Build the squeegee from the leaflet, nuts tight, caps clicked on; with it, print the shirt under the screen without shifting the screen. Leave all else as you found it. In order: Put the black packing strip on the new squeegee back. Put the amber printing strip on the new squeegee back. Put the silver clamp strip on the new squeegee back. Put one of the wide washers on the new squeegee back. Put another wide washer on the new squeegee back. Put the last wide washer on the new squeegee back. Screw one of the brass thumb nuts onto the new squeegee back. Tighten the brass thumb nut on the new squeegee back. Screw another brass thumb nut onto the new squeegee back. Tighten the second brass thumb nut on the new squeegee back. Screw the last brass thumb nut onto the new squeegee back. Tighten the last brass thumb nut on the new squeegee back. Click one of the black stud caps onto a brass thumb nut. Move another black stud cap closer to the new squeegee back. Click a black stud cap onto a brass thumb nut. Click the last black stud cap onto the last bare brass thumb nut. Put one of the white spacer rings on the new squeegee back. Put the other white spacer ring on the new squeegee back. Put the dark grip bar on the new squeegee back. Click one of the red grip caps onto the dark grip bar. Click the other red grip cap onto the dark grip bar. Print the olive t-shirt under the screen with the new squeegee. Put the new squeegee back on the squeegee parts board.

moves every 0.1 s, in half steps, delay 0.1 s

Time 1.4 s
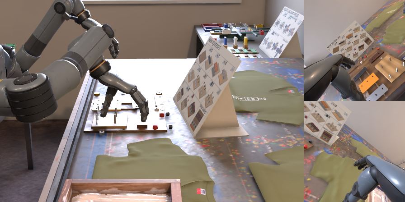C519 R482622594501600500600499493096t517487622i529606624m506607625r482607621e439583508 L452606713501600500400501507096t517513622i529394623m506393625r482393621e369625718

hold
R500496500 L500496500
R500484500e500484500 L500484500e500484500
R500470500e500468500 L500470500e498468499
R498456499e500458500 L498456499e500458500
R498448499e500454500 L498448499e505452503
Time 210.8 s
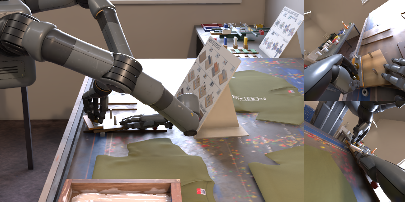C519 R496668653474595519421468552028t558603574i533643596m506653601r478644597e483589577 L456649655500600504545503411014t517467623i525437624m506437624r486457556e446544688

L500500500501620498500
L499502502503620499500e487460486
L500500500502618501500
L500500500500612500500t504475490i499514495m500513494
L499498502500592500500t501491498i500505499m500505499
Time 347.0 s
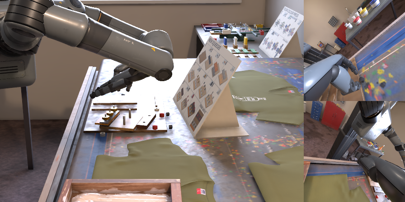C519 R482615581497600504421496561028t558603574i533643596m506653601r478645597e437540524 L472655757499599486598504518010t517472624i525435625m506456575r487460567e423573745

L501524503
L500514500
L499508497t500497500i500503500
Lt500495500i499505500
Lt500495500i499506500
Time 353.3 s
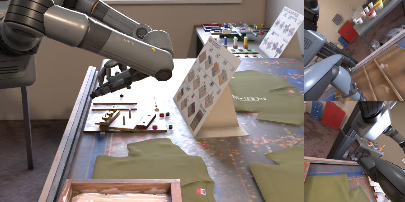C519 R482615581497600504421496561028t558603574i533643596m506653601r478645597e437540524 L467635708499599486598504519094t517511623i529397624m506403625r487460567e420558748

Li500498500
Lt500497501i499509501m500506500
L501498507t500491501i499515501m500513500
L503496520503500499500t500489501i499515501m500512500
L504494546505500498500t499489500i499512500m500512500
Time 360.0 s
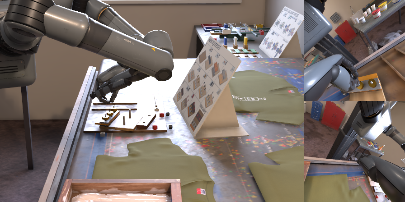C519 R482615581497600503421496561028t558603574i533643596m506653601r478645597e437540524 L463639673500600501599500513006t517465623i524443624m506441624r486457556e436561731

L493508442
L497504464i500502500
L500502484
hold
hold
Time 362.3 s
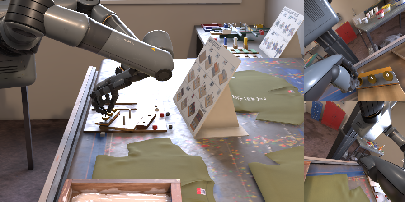C519 R482615581497600504421496561028t558603574i533643596m506653601r478645597e437540524 L462643664497600507599502513006t517465623i524443624m506441624r486457556e441564722

L497500501
hold
L500500500
hold
L501500503496500503500
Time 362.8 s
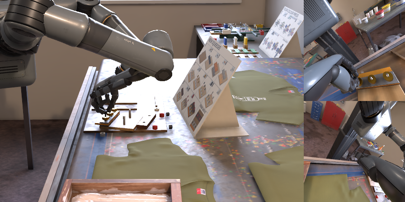C519 R482615581497600504421496561028t558603574i533643596m506653601r478645597e437540524 L462643664497600507599502513006t517464622i524443624m506441624r486457556e441564722

L501502503494500503500
L501502503494500503500
L501502503496500503500
hold
L500502500499500502500
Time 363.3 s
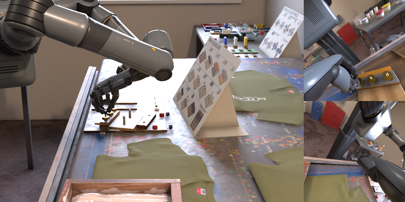C519 R482615581497600504421496561028t558603574i533643596m506653601r478645597e437540524 L462644664494600503599505513006t517464622i524443624m506441624r486457556e441565723

hold
hold
hold
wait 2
L500504500498500499500t500493498m500505498
L500506500
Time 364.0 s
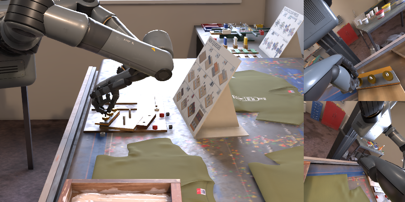C519 R482615581497600504421496561028t558603574i533643596m506653601r478645597e437540524 L462644664493600503599506513006t517464622i524443624m506441624r486457556e440566723

L500508500
L500510500
L502512501
L501512503
hold
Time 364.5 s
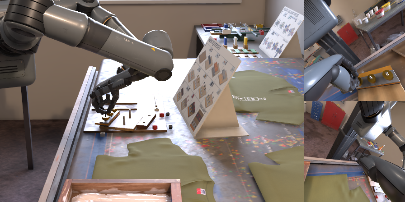C519 R482615581497600504421496561028t558603574i533643596m506653601r478645597e437540524 L462644664494600502599506513005t517464622i524443624m506442623r486457556e440566723

hold
L500508500
L500504500
L501496503499502502500
L501490503
L500488500
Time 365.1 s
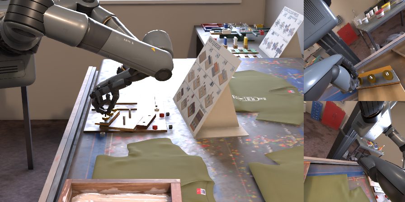C519 R482615581497600504421496561028t558603574i533643596m506653601r478645597e437540524 L462644665493600502599507512006t517464623i524443624m506442624r486457556e440566723

L501490498t499496499i500502500m500503499
L500494500
hold
Lt500495499m500503499
hold
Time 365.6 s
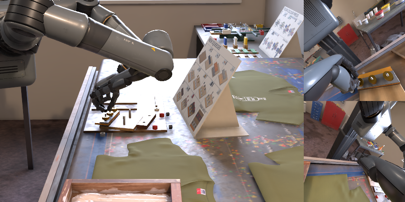C519 R482615581497600504421496561028t558603574i533643596m506653601r478645597e437540524 L462642664493600502599507512006t516465623i524443625m506441624r486457556e440565723

hold
hold
hold
L500504500
L500506500501500503500
L500510500500500504500
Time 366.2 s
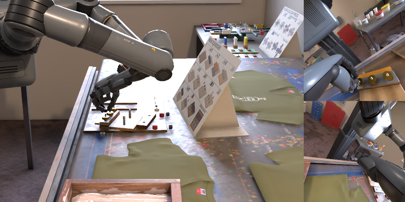C519 R482615581497600504421496561028t558603574i533643596m506653601r478645597e437540524 L462642664493600502599507512006t516465623i524443625m506441624r486457556e441566723

L500512500500500504500
L500512500
L500510500
L500510500500500500500t501494499
Lt501493498i500503499m500504499
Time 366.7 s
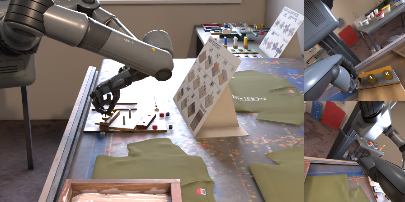C519 R482615581497600504421496561028t558603574i533643596m506653601r478645597e437540524 L462644664490599502599510512006t516465623i524443625m506441624r486457556e441567722

Lt501492498i500504499
Lm500504498
Lm500505498
Li500504498
hold
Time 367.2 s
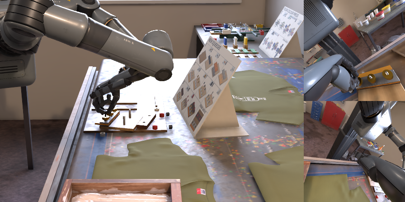C519 R482615581497600504421496561028t558603574i533643596m506653601r478645597e437540524 L462644664490599502599510512005t517464623i524443625m506441624r486457556e441567722

hold
L500502500
L499494502
L499488502
L500486500t501494498i500503499m500503499
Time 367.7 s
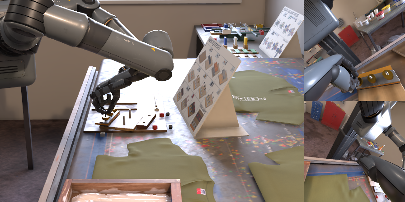C519 R482615581497600504421495561028t558603574i533643596m506653601r478645597e437540524 L462644664490599502599510512006t517464623i524443624m506442624r486457556e441567722

L500490500499500502500t500495498i500502499m500502499
hold
Li500502500
Lm500503499
L500500500
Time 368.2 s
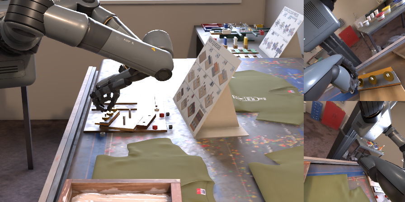C519 R482615581497600504421496561028t558603574i533643596m506653601r478645597e437540524 L462642664489599501599510512006t517464623i524442624m506441624r486457556e441566722

hold
hold
hold
L500502500
L500506500501500498500
L500510500
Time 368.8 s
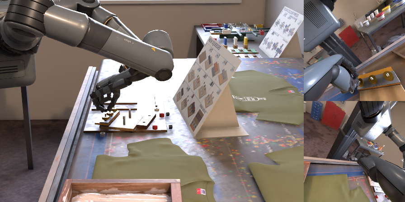C519 R482615581497600504421496561028t558603574i533643596m506653601r478645597e437540524 L462642664490599502599510512006t517464623i524442625m506441624r486457556e441566722

L498514499499500497500
L498514499
L499510502
L499508502t501495499i500504499
L500510500t501494499m500504499
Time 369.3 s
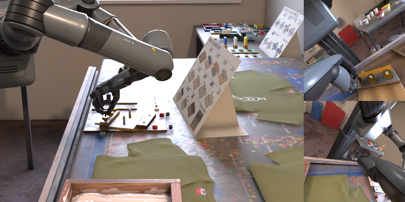C519 R482615581497600504421496561028t558603574i533643596m506653601r478645597e437540524 L462644664491600501599509512006t517464623i524443625m506442624r486457556e441567722

Lt501493498i500504498
hold
hold
L501506503
L501502503
L501494503
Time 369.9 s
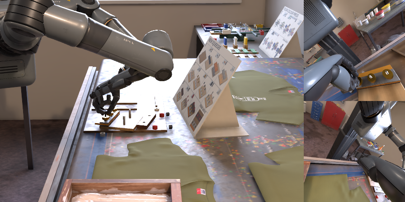C519 R482615581497600504421496561028t558603574i533643596m506653601r478645597e437540524 L462645664491600501599509512005t517464623i524443624m506442624r486457556e441567722

L501488503
L500486500499500502500t500495498
L500490500t500496499i500503499m500503498
L500494500
Lm500502499
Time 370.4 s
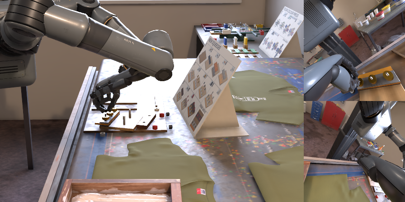C519 R482615581497600504421496561028t558603574i533643596m506653601r478645597e437540524 L462642664490600501599510512006t517465623i524443624m506442624r486457556e441566723

Li500502500
hold
hold
hold
hold
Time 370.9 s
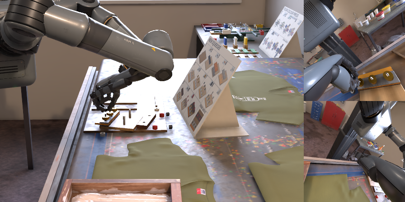C519 R482615581497600504421496561028t558603574i533643596m506653601r478645597e437540524 L462642664490600501599510512006t517465623i524442625m506442624r486457556e441566723

L500506500497500496500
L499510502497500494500
L497512501496500495500
L497510501497500496500
L498506499
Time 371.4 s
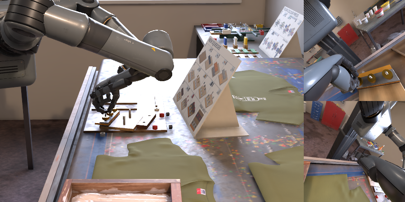C519 R482615581497600504421496561028t558603574i533643596m506653601r478645597e437540524 L462644664494600498599507512006t517465623i524442625m506442624r486457556e440567724

hold
L500502500498500499500
Lt500494499i500504499m500503499
Lt500493498i500504498
Li500505498m500504498
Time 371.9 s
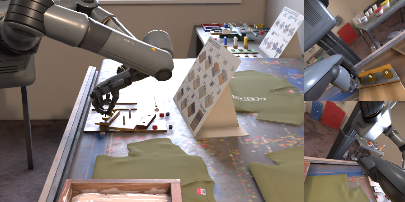C519 R482615581497600504421496561028t558603574i533643596m506653601r478645597e437540524 L462644664494600498599506512006t517465623i524443624m506442624r486457556e439567725

hold
Lt500493498i500504499
hold
hold
L500504500
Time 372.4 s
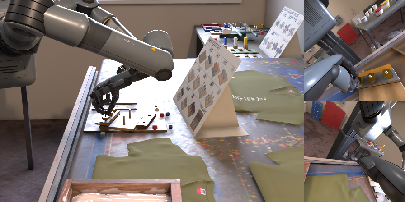C519 R482615581497600504421496561028t558603574i533643596m506653601r478645597e437540524 L462644664494600498599506512005t516464623i524443624m506442624r486457556e439567725

L500506500
L500508500
L499512502
L499512502
L499512502
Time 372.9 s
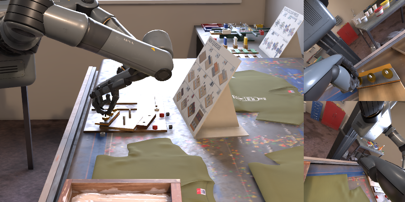C519 R482615581497600504421496561028t558603574i533643596m506653601r478645597e437540524 L462645664494600497599506512005t516464623i524443624m506442623r486457556e439567725

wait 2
L499510502t501492498m500502500
L499506502
L496496511
L493486526
L487484548500496500500e480478537
L481486567t501496499i500503499m500502499
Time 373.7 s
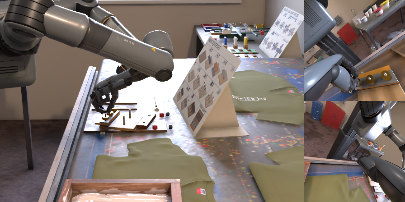C519 R482615581497600504421495561028t558603574i533643596m506653601r478645597e437540524 L461643668494600498599506512005t516464623i524443624m506441624r486457556e437564730

L475500578499494502500
L474514580499494502500
L477526574500494500500
L482532566500496500500
L485536551500496500500
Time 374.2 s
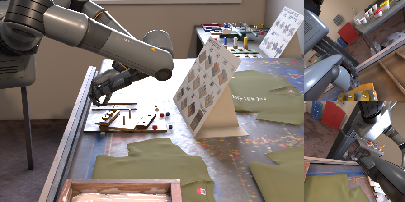C519 R482615581497600504421496561028t558603574i533643596m506653601r478645597e437540524 L456646688495600496598506517006t517465623i524442625m506442624r486457556e427563743

L487532541
L491520525
L496510511
L500504504
hold
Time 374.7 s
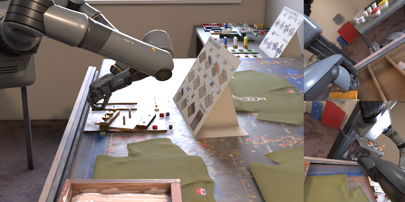C519 R482615581497600504421496561028t558603574i533643596m506653601r478645597e437540524 L454652696495600496598506518006t517465623i524442625m506442624r486457556e424565745

L500500500
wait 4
L500504500
L500508500
L498514499
L500516500
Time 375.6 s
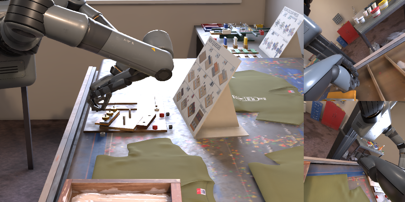C519 R482615581497600504421496561028t558603574i533643596m506653601r478645597e437540524 L454653696495600496598506518006t517465623i524442625m506442624r486457556e424566745

L500514500
L500510500
L500506500
L500504500
hold
